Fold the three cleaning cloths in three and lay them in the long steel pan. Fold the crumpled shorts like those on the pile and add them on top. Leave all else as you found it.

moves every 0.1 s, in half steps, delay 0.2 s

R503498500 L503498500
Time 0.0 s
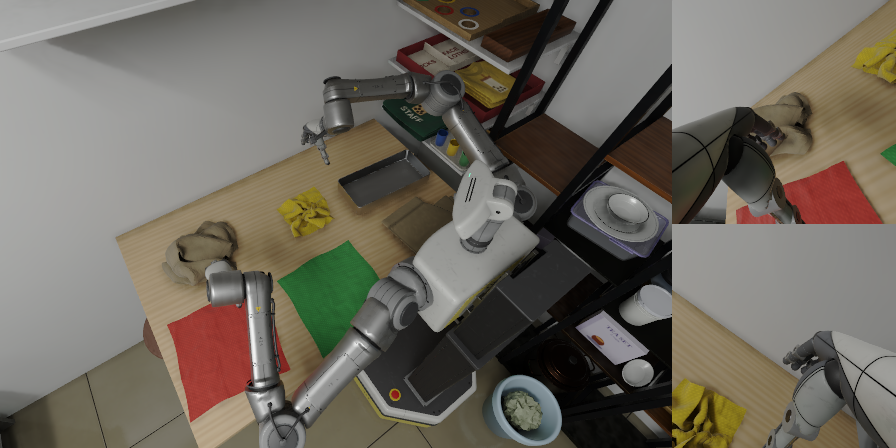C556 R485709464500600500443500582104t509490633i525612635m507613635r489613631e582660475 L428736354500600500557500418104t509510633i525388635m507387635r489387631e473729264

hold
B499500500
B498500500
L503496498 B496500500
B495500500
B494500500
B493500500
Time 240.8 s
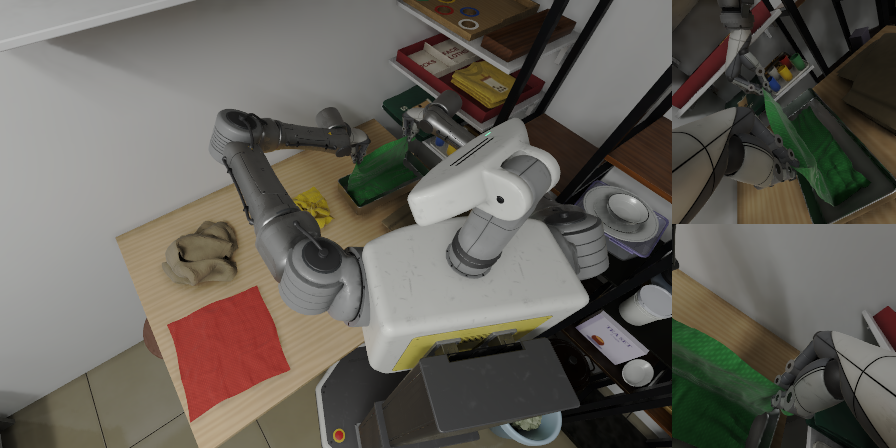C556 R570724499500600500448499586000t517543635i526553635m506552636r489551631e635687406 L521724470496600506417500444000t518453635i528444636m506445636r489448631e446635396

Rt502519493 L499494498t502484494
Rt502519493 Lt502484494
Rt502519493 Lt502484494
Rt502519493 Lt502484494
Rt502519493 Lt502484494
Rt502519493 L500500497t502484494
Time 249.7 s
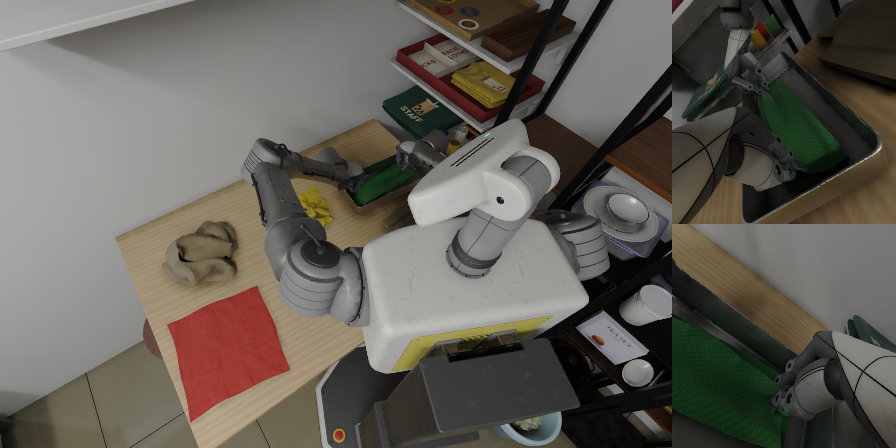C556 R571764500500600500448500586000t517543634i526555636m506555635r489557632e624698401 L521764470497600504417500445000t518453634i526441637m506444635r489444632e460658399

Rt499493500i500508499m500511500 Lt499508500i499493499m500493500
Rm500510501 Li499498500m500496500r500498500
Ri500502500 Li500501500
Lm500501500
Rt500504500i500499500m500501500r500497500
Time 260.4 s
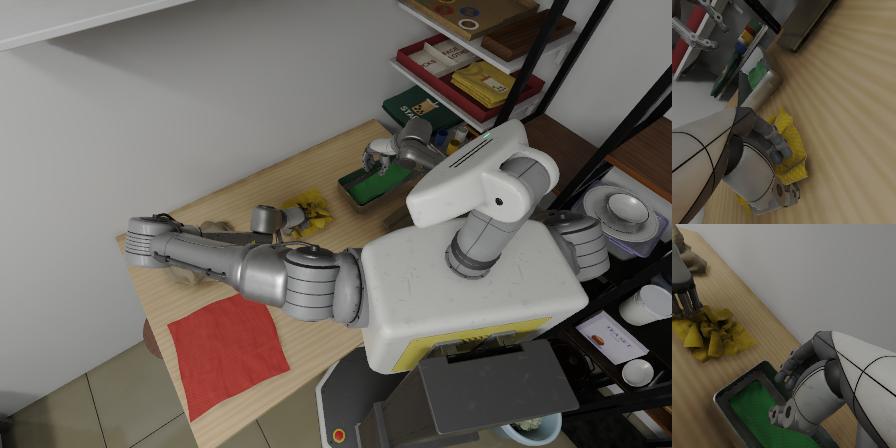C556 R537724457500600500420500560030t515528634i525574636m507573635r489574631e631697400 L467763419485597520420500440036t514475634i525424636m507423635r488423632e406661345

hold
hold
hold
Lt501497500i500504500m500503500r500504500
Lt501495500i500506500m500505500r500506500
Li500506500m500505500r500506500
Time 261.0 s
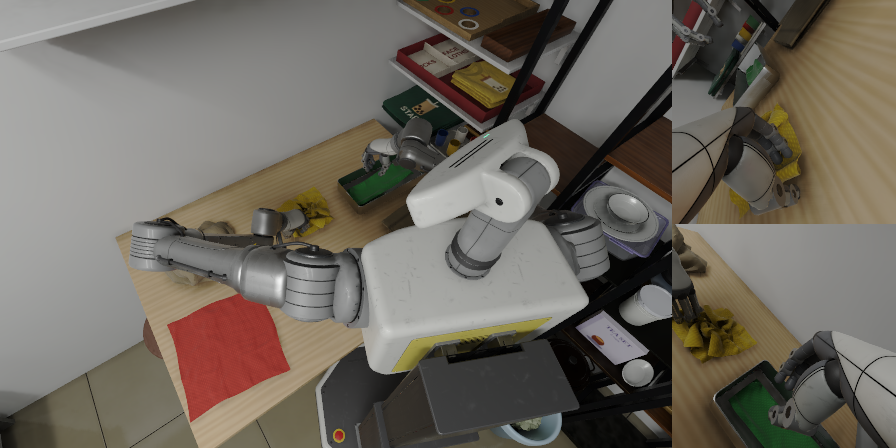C556 R537724457500600500420500560030t515528634i525574636m507573635r489574631e631697400 L467765420485597520420500440036t514475634i525424636m507423635r488423632e406664344

Lt501496500i500506500m500505500r500506500
Lt500497500i500506500m500505500r500506500
Lt500497500i500506500m500505500r500506500
Lt500497500i500506500m500505500r500506500
Lt501497500i500506500m500505500r500506500
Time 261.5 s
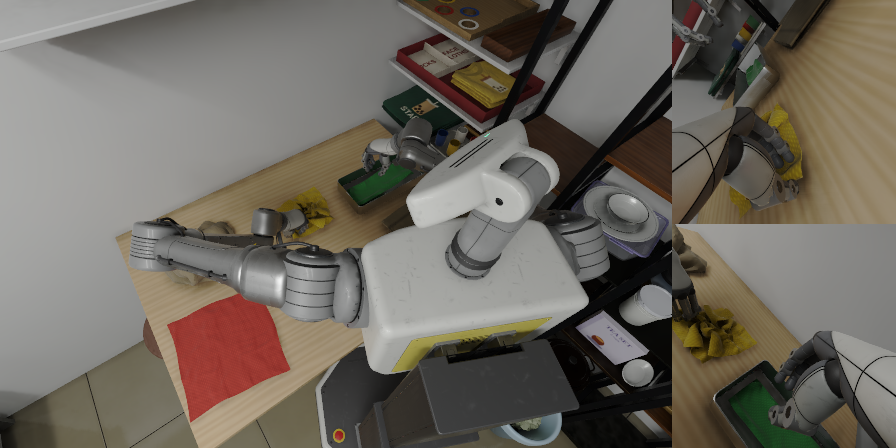C556 R537724457500600500420500560030t515528634i525574636m507573635r489574631e631697400 L467765420485597520420500440022t515469634i525433636m507431635r488432632e406664344

Lt501496500i500506500m500505500r500506500
Li500507499m500505500r500506500
Lt501496500i500507499m500505500r500506499
Lt501496500i500506499m500505500r500506499
Li500504500m500505500r500506500
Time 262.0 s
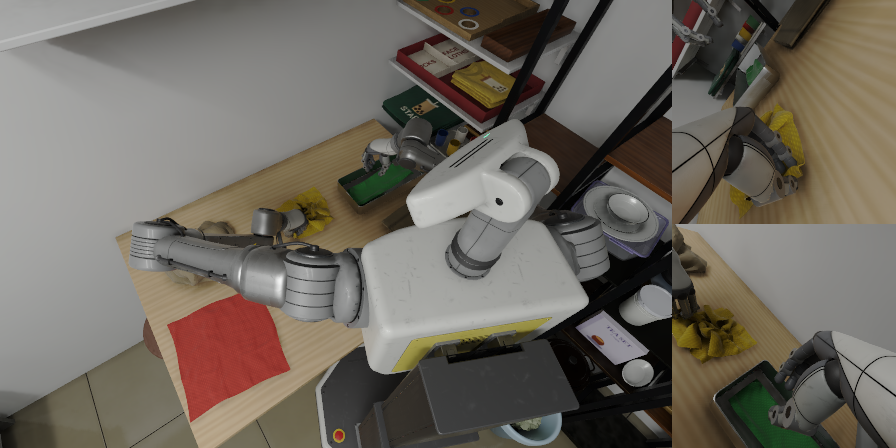C556 R537724457500600500420500560030t515528634i525574636m507573635r489574631e631697400 L467765420485597520420500440008t516464634i525442636m507438635r488441632e406664344

Lt501496501i500503500m500505500
Lt501496500m500505499
Lt501494500m500505500
Lt501492499
Lt501492498i498504499m500502499
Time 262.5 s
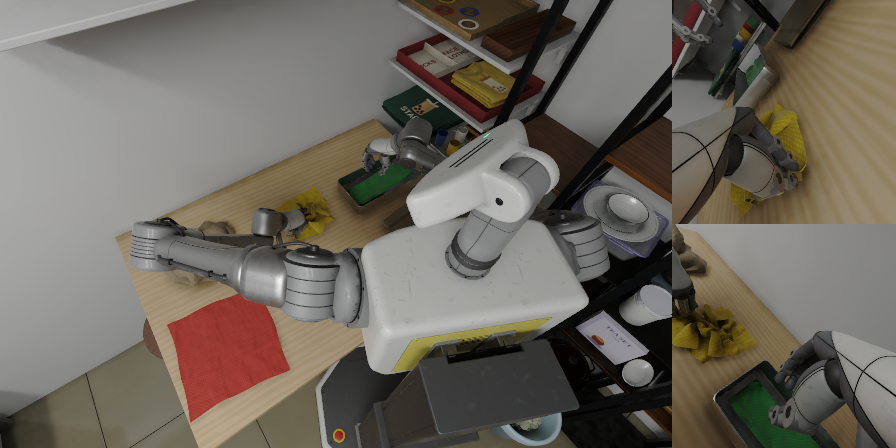C556 R537724457500600500420500560030t515528634i525574636m507573635r489574631e631697400 L467765420485597520420500440000t516461635i526447635m507446636r488449632e406664344

Lt502487496i498506498m499504498
Lt502483495i497509497m499505497
Lt502484495
Lt502484495
Lt502484495
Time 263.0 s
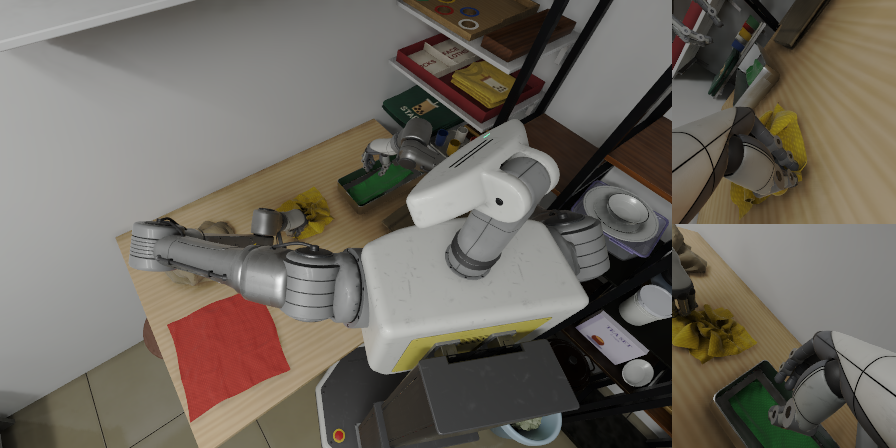C556 R537724457500600500420500560030t515528634i525574636m507573635r489574631e631697400 L467765420485597520420500440000t517460635i526447636m506447636r488449632e406664344

Lt502484495
Lt502484495
Lt502484495
Lt502484495
L503492500t502484495
R504498499498500501500 L503480500t502484495
R506498501495500504500 L504466505500502500500t502484495
R506498501494500505500 L503454508t502484495
R508498501492502506500 L504442509t502484495
R510498503492502509500 L506436511t502484495
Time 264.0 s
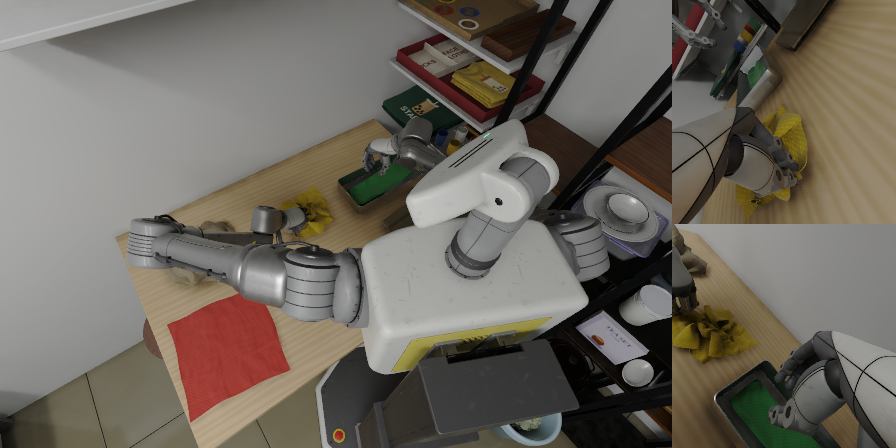C556 R537724458499600498420500560030t515528634i525574636m507573635r489574631e631697400 L467762420485597520420500441000t517460636i525447635m506447636r488449632e406661345

R510498503490502510500 L508434511t502484495
R508498504488502511500 L508434514497500500500t502484495e504432532
R509498506487504509500 L507436517t502484495
R512500506486508511500 L507434520496500498500t502484495
R512498506487510512500 L510434520495500496500t502484495
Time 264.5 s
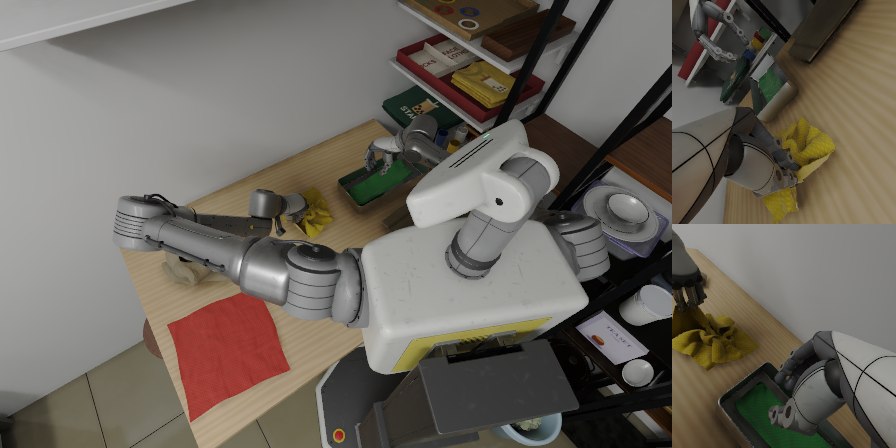C556 R538724458491599490421500561030t515528634i525574636m507573635r489574631e633697400 L468746423486597520419500441000t517460636i525447635m506447636r488449632e405646349

R511500504485510513500 L511434519495500496500t502484495
R511500504485510513500 L511436519495500496500t502484495
R509500506485510513500 L513436521495500496500t502484495
R509500506486510515500 L514436519493500498500t502484495
R509500506486508515500 L517436517493500498500t502484495
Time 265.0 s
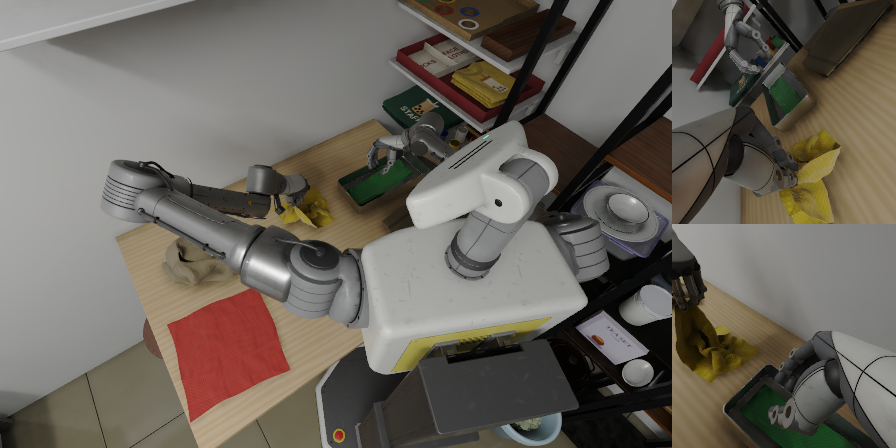C556 R540724460480595478426500567030t515528634i525574636m507573635r489574631e634698399 L470730429489598516419500441000t517460636i525447635m506447636r488449632e407629355

R511500504486508515500 L518436514495500496500t502484495
R510500503486508515500 L521436512495500496500t502484495
R508502504486508515500 L523436511495500496500t502484495
R508502504486508518500 L523436511496500498500t502484495
R508502504486510518500 L523436511496500498500t502484495
